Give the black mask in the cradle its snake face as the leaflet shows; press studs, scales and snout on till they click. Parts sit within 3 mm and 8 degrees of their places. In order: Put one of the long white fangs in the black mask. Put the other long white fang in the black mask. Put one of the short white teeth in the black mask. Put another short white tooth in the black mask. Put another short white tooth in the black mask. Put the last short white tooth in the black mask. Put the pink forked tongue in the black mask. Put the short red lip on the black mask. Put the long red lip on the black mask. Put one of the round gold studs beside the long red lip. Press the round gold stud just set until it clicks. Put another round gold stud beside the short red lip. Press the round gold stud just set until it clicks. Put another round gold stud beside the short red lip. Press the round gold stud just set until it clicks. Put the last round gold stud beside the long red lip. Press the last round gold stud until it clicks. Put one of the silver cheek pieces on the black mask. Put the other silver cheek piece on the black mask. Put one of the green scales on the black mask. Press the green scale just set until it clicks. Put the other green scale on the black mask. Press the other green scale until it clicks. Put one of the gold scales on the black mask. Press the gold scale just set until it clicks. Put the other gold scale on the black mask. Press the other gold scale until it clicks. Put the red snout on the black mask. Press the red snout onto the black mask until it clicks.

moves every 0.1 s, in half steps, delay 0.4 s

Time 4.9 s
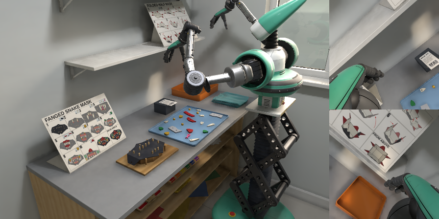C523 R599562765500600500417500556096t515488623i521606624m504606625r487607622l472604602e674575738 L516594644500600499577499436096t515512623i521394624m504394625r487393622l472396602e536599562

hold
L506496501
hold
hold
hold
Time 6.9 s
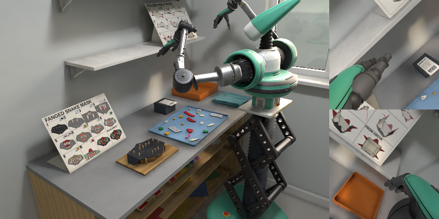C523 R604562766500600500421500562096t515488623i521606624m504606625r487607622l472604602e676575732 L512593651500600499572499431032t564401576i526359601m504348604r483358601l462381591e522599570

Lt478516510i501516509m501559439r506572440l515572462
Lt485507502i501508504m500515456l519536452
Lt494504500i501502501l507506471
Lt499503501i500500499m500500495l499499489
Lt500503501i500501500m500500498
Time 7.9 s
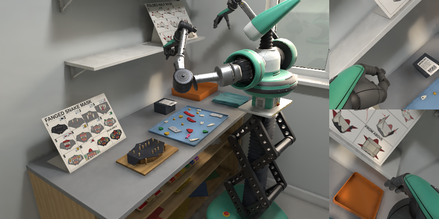C523 R604562766500600500421500562096t515488623i521606624m504606625r487607622l472604602e676575732 L512593651500600499572500431000t533421594i528393624m505460564r491463559l478463556e522599570

L479570544501500504500e501500494
L475584545503502505500e503500488
L474600541503504505500i501496498e503502486
L475616535503504505500e503498480
L476626525501506502500e503500478
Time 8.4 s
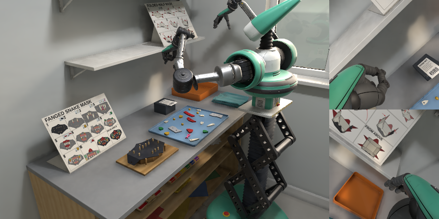C523 R604562766500600500421500562096t515488623i521606624m504606625r487607622l472604602e676575732 L508604659498600499572501430000t533422595i528393624m505460564r491463559l478462555e522598569

L478632513501508502500e505502481
L484636500501508502500e505502479
L491638486502510500500e506500475
L498634475500510498500e506502475
L502622466501510496500e507504481
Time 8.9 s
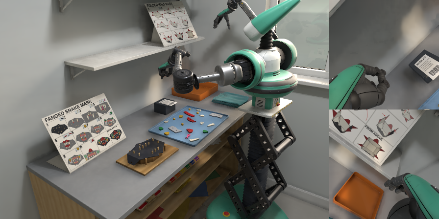C523 R604562766500600500421500562096t515488623i521606624m504606625r487607622l472604602e676575732 L502633668495600500569504427000t533422595i528394624m505460564r491463559l478462555e523598566

L507612461499510494500e506504483
L512598458499510494500e506504483
L514578460501508496500e504498484
L512558466501506496500e503498488
L509538478499504496500
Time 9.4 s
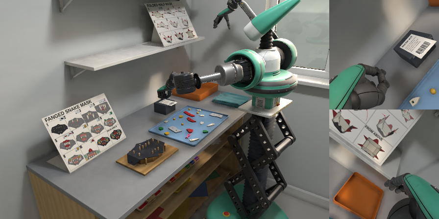C523 R604562766500600500421500562096t515488623i521606624m504606625r487607622l472604602e676575732 L501668663496600500562503421000t533422595i528394624m505460564r491463559l478462555e524599561

L505520487
hold
hold
hold
hold
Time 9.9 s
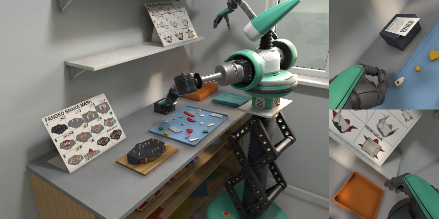C523 R604562766500600500421500562096t515488623i521606624m504606625r487607622l472604602e676575732 L504684655500600500557500418000t533422595i528394624m505460564r491463559l478462555e525599558

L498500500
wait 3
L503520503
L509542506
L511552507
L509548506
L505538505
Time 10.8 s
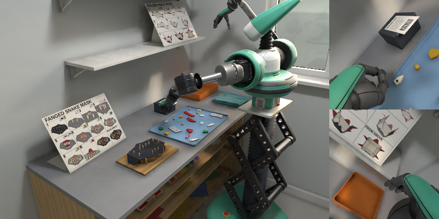C523 R604562766500600500421500562096t515488623i521606624m504606625r487607622l472604602e676575732 L504685654500600500557500418000t533422595i528394624m505460564r491463559l478462555e525599558

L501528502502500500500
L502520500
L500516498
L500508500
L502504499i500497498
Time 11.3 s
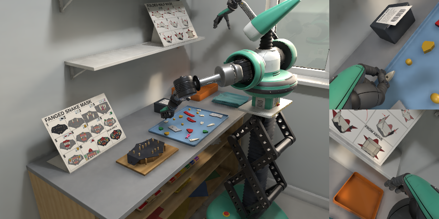C523 R604562766500600500421500562096t515488623i521606624m504606625r487607622l472604602e676575732 L506697656500600499557499418000t533422595i528394624m505460564r491463559l478462555e525605562

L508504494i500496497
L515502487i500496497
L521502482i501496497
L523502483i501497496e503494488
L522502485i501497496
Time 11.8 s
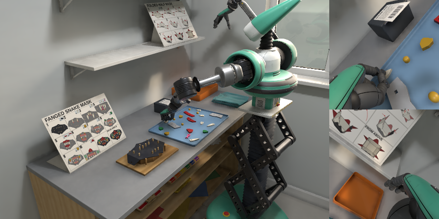C523 R604562766500600500421500562096t515488623i521606624m504606625r487607622l472604602e676575732 L506700656500600501557501418000t533422595i528393624m505460564r491463559l478462555e525607563

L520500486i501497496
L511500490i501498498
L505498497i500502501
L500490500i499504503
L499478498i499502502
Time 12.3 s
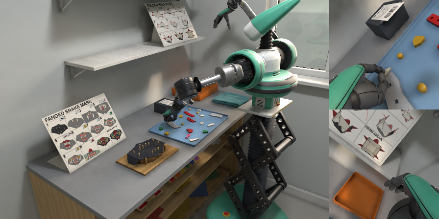C523 R604562766500600500421500562096t515488623i521606624m504606625r487607622l472604602e676575732 L511700652500600501557501418000t533422595i529390621m505460564r491463559l478462555e526606560

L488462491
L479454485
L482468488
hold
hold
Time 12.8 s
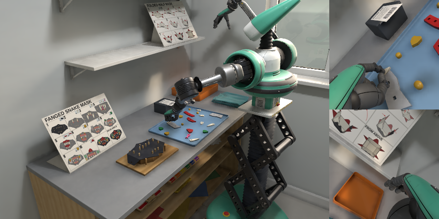C523 R604562766500600500421500562096t515488623i521606624m504606625r487607622l472604602e676575732 L512698651500600500557500418000t533422595i529391621m505460564r491463559l478462555e526605558

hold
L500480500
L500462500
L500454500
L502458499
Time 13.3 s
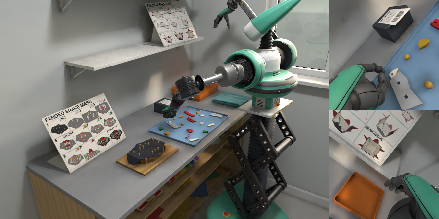C523 R604562766500600500421500562096t515488623i521606624m504606625r487607622l472604602e676575732 L509692649500600500557500418000t533422595i528390621m505460564r491463559l478462555e527602554

L500474498
L500490500
hold
hold
L491526502500506500500
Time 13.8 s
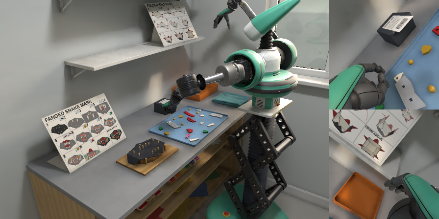C523 R604562766500600500421500562096t515488623i521606624m504606625r487607622l472604602e676575732 L509683649500600501557501418000t533422595i528390621m505460564r491463559l478462555e528599551

L484552506500512500500
L482560508500514500500e489512530
L484550506500512500500
L489526504500508500500
hold
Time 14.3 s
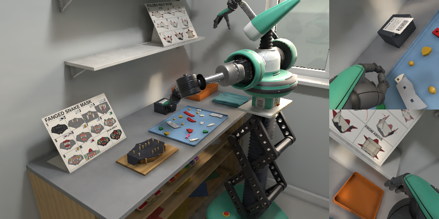C523 R604562766500600500421500562096t515488623i521606624m504606625r487607622l472604602e676575732 L508684649500600500555500417000t533422595i528390621m505460564r491463559l478462555e528599551

hold
hold
L518508504
L533516508
L527520506
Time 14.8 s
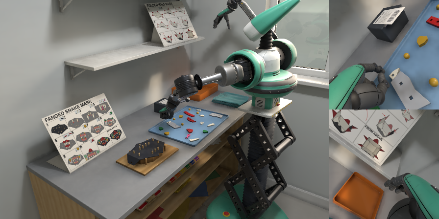C523 R604562766500600500421500562096t515488623i521606624m504606625r487607622l472604602e676575732 L505695650500600500548500412000t533422595i528390621m505460564r491463559l478462555e526601557

L510522502
L500520500
L498516500
L500508500
L500504500
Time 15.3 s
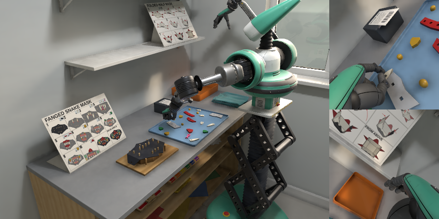C523 R604562766500600500421500562096t515488623i521606624m504606625r487607622l472604602e676575732 L510697651500600500548500412000t533422595i528390621m505460564r491463559l478462555e526604558

L493502503
L486502505
L489502504
L496500501i500500501
L500492500
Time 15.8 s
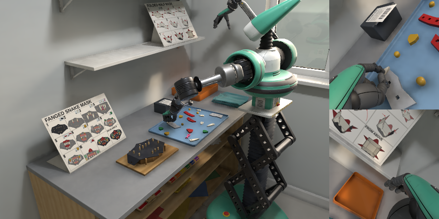C523 R604562766500600500421500562096t515488623i521606624m504606625r487607622l472604602e676575732 L510701651500600500548500412000t533422595i528390621m505460564r491463559l478462555e526605559

L499480498
L487462493i500501500
L476452488
L482466490
hold
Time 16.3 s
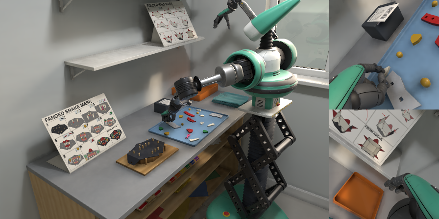C523 R604562766500600500421500562096t515488623i521606624m504606625r487607622l472604602e676575732 L508700652500600500548500412000t533422595i529389622m505460564r491463559l478462555e526605559

hold
hold
L506500501500490500500
L510502502500480500500
L512506503500478500500
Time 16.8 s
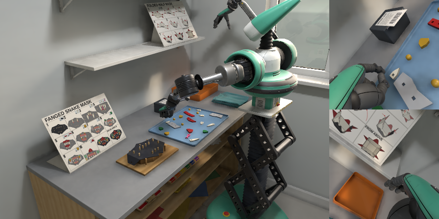C523 R604562766500600500421500562096t515488623i521606624m504606625r487607622l472604602e676575732 L504692650500600500548500412000t533422595i529390622m505460564r491463559l478462555e526601556

L512510503502482500500
L506508501500488500500
hold
L500498500
hold
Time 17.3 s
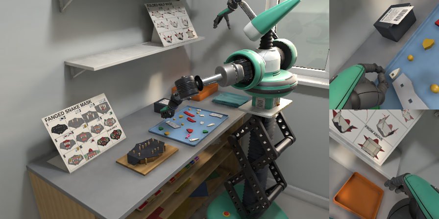C523 R604562766500600500421500562096t515488623i521606624m504606625r487607622l472604602e676575732 L506693651500600500558500419000t533422595i529390622m505460564r491463559l478462555e526603556

L502500500
L510508509
L521518517e495508521
L517522514e495508521
L507522506
L502524500
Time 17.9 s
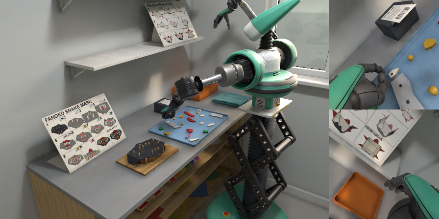C523 R604562766500600500421500562096t515488623i521606624m504606625r487607622l472604602e676575732 L507694651500600500561500421000t533422595i529390622m505460564r491463559l478462555e526604557

L500518500
L498508500
hold
L493502503
L486502505
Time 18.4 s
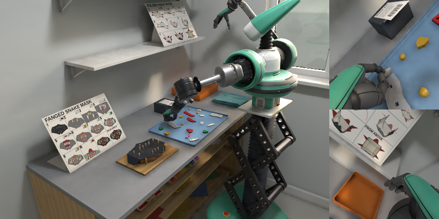C523 R604562766500600500421500562096t515488623i521606624m504606625r487607622l472604602e676575732 L510700653501600500561500421000t533422595i529390622m505460564r491463559l478462555e526606561

hold
L496500501
L498492500
L497480497
L488462491
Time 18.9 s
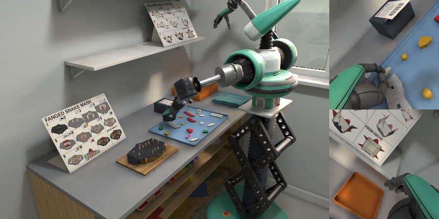C523 R604562766500600500421500562096t515488623i521606624m504606625r487607622l472604602e676575732 L508700654500600500561500421000t533422595i529390621m505460564r491463559l478462555e526607562

L481454483
L485468486
L495488495500500500500
hold
hold
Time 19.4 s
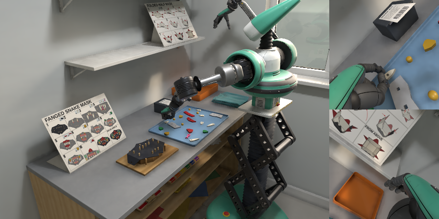C523 R604562766500600500421500562096t515488623i521606624m504606625r487607622l472604602e676575732 L506695653500600500561500421000t533422595i529390622m505460564r491463559l478462555e526605560

L514494475500504500500
L529486445500508500500
L541482421500512500500
L550482411500514500500
L556488404500514500500
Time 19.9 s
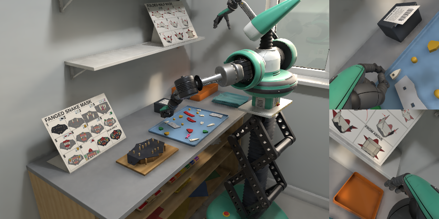C523 R604562766500600500421500562096t515488623i521606624m504606625r487607622l472604602e676575732 L505692651500600500561500421000t533422595i529390622m505460564r491463559l478462555e526603557

L556492404500516498500
L556496404500516498500
L556502402500516500500
L554508402500514500500e577466434
L554512404500514498500
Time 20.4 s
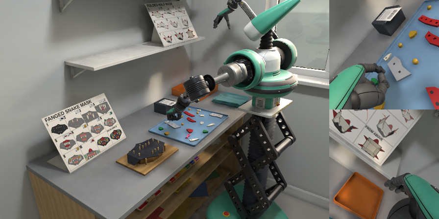C523 R604562766500600500421500562096t515488623i521606624m504606625r487607622l472604602e676575732 L517688629499600500552501414000t533422595i529390622m505460564r491463559l478462555e536597537

L550520409500514498500
L547526416498514500500
L538524433498510500500
L528520449500508498500
L517512471
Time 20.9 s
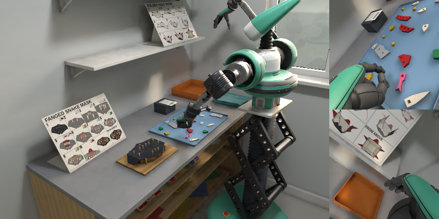C523 R604562766500600500421500562096t515488623i521606624m504606625r487607622l472604602e676575732 L532689603500600501539501408000t533422595i529390622m505460564r491463559l478462555e555588519

hold
L500500500498500500500
hold
L500500500
L502502500
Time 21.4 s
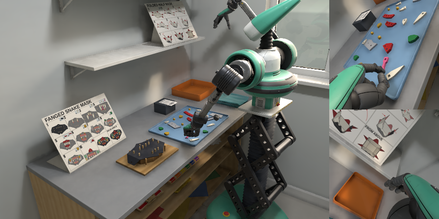C523 R604562766500600500421500562096t515488623i521606624m504606625r487607622l472604602e676575732 L540694589500600501532501405000t533422595i529390622m505460564r491463559l478462555e563581515

L513508505
L522516511
L518520510
L507522506
L500522500
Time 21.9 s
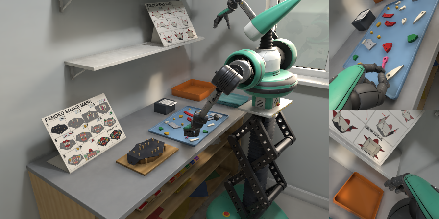C523 R604562766500600500421500562096t515488623i521606624m504606625r487607622l472604602e676575732 L540694589500600500532500405000t533422595i529390622m505460564r491463559l478462555e563581515

L500518500
hold
L500502500
L502502511
L503502523
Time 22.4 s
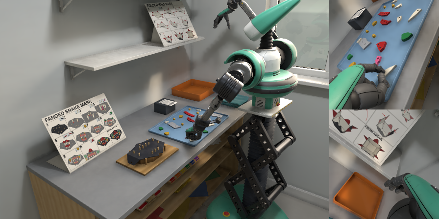C523 R604562766500600500421500562096t515488623i521606624m504606625r487607622l472604602e676575732 L543700591500600500532500405000t533422595i529390622m505460564r491463559l478462555e565589514

L503500530
L503500530
L503500530
L504502528
L502502517
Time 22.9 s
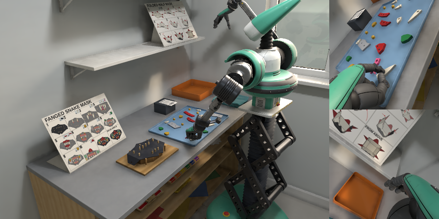C523 R604562766500600500421500562096t515488623i521606624m504606625r487607622l472604602e676575732 L543700594500600501532501405000t533422595i529390621m505460564r491463559l478462555e564591514

L501498506
L500492500e491488502
Re500498500 L499480498e491476502
L485464494e495458503
L475454492
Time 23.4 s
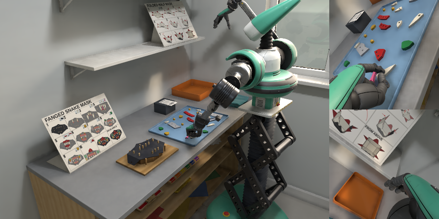C523 R604562766500600500421500562096t515488623i521606624m504606625r487607622l472604602e676575732 L544700600500600501532501405000t533422595i529390621m505460564r491463559l478462555e561596516

L481468493
L492488498
hold
hold
L505492522500510500500
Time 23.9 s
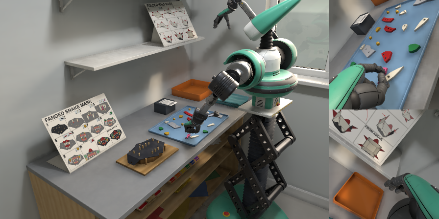C523 R604562766500600500421500562096t515488623i521606624m504606625r487607622l472604602e676575732 L540692599500600500532500405000t533422595i529390622m505460564r491463559l478462555e560588516

L512484546500518500500
L521482567500524500500
L531482579500528500500
L540488583500532500500
L546494585500532500500
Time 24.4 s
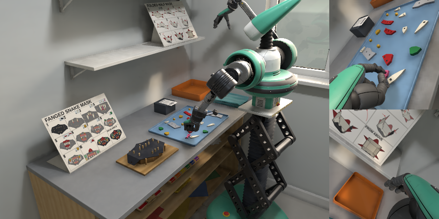C523 R604562766500600500421500562096t515488623i521606624m504606625r487607622l472604602e676575732 L541691602500600500528500404000t533422595i529390622m505460564r491463559l478462555e559586517

L548500583500532500500
L551506580500530500500
L553516572500528500500
L549524563502526500500
L540524549502522500500
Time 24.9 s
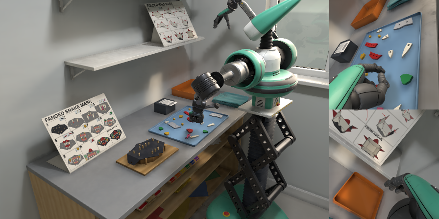C523 R604562766500600500421500562096t515488623i521606624m504606625r487607622l472604602e676575732 L550688624500600500501500400000t533422595i529390622m505460564r491463559l478462555e544592528

L531518536500516500500
L516508518500510500500
L505502505
hold
hold
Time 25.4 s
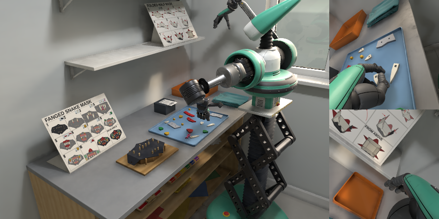C523 R604562766500600500421500562096t515488623i521606624m504606625r487607622l472604602e676575732 L563693641500600500478500403000t533422595i529390622m505460564r491463559l478462555e532605545

L509508496
L518516492
L516522494
L507522497
L500520500
L498518500
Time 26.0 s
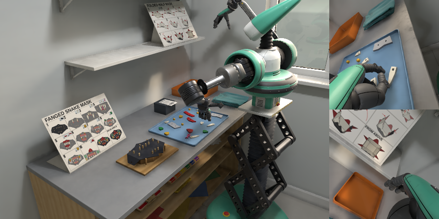C523 R604562766500600500421500562096t515488623i521606624m504606625r487607622l472604602e676575732 L565695642500600500475500403000t533422595i529390622m505460564r491463559l478462555e531607549

L500510500
L500504502
L494502507
L489502514
L483502519
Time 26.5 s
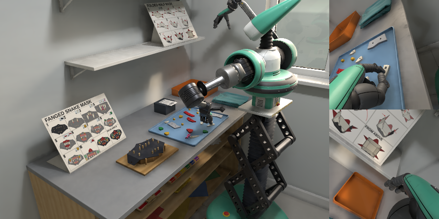C523 R604562766500600500421500562096t515488623i521606624m504606625r487607622l472604602e676575732 L567700641501600500475500403000t533422595i529390622m505460564r491463559l478462555e531610550

L483500519e490498518
Le492498515
L495500503i499501500
L498492500
L498480500
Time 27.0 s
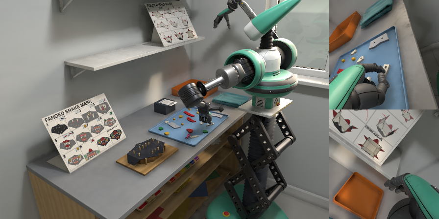C523 R604562766500600500421500562096t515488623i521606624m504606625r487607622l472604602e676575732 L565700644501600501475501403000t533422595i529390621m505460564r491463559l478462555e530611552

L486462505
L473454508
L480468506
L494488501i500499500
L498498500
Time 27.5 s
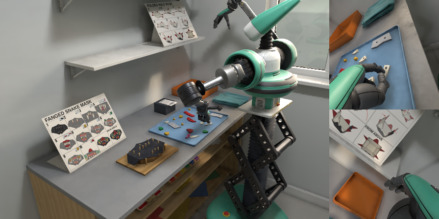C523 R604562766500600500421500562096t515488623i521606624m504606625r487607622l472604602e676575732 L564699645501600500475500403000t533422595i529391621m505460564r491463559l478462555e529610553

hold
hold
L509490523500506500500
L518482547500512500500
L523480567500520502500
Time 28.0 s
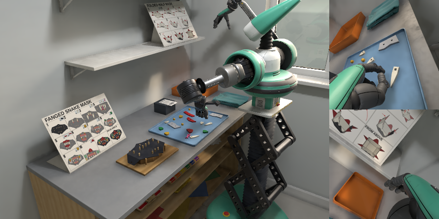C523 R604562766500600500421500562096t515488623i521606624m504606625r487607622l472604602e676575732 L560692646500600500475500403000t533422595i529390621m505460564r491463559l478462555e529606551

L529482579500524502500
L531490587500524500500e480506602
L530500589500524500500
L530512583500524500500
L526522574502522500500
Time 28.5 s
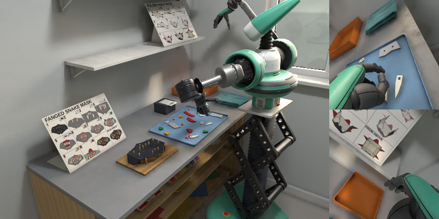C523 R604562766500600500421500562096t515488623i521606624m504606625r487607622l472604602e676575732 L563689655500600500467500406000t533422595i529390621m505460564r491463559l478462555e526608560

L521524558502516500500
L515520543502512500500
L507512522
hold
hold
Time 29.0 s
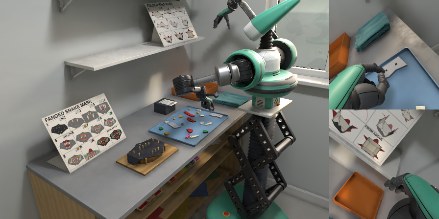C523 R604562766500600500421500562096t515488623i521606624m504606625r487607622l472604602e676575732 L571691677500600500447500415000t533422595i529390621m505460564r491463559l478462555e524611587

hold
hold
L514506491
L524514485
L517522488
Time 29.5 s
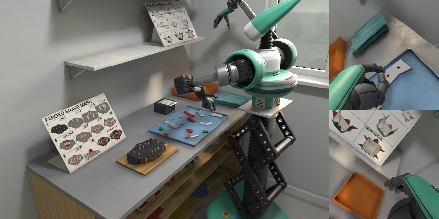C523 R604562766500600500421500562096t515488623i521606624m504606625r487607622l472604602e676575732 L573694683500600500442500418000t533422595i529390621m505460564r491463559l478462555e526613593

L505522495
L500520500
L500518500
hold
L499502498
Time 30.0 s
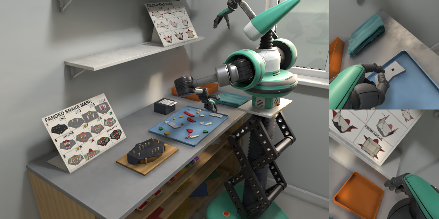C523 R604562766500600500421500562096t515488623i521606624m504606625r487607622l472604602e676575732 L576697681500600500442500418000t533422595i529390621m505460564r491463559l478462555e526615593

L492500490i500501500
L486500482e493488486
L483500477
L481500475
L481500475
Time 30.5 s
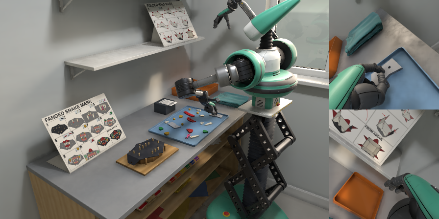C523 R604562766500600500421500562096t515488623i521606624m504606625r487607622l472604602e676575732 L576700681500600500442500418000t533422595i529389621m505460564r491463559l478462555e527616593

L485500478
L491500486
L495498495
L500490500
L500480502
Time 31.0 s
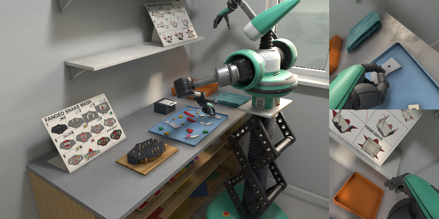C523 R604562766500600500421500562096t515488623i521606624m504606625r487607622l472604602e676575732 L572700675500600501442501418000t533422595i529390621m505460564r491463559l478462555e525614588

L487464509
L478452515
L483466512
hold
hold
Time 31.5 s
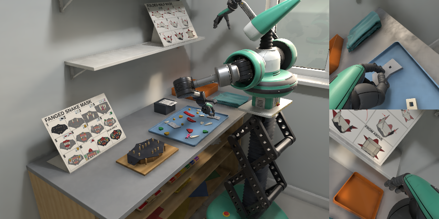C523 R604562766500600500421500562096t515488623i521606624m504606625r487607622l472604602e676575732 L570698673500600500442500418000t533422595i529390621m505460564r491463559l478462555e525613585

hold
L480492516498508500500
L459484535500514500500
L446478555500520500500
L441480566500522500500
